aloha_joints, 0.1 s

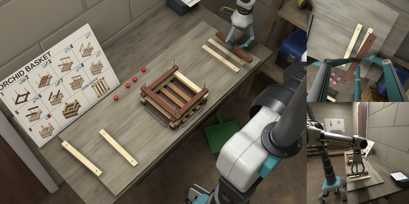R joints 74 89 -87 98 -93 76 -75, 397 -505 100, 0 0 -100, -10 -100 0, 26, tips 0 -17 199, 18 11 199, -18 11 200. Torso joints 460. Base. Camera -75 430 1264, 38 -36 -85, -70 -71 -1
[1.290, 1.551, -1.525, 1.707, -1.619, 1.332, -1.312, 0.15, 0.000, -0.017, 0.199, 0.018, 0.011, 0.199, -0.018, 0.011, 0.200, 0.460, 0.000, 0.000, 0.000]

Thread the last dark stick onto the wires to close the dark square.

[1.311, 1.487, -1.475, 1.838, -1.645, 1.414, -1.144, 0.06, 0.000, -0.001, 0.194, 0.011, -0.003, 0.196, -0.011, -0.002, 0.196, 0.460, 0.000, 0.000, 0.000]
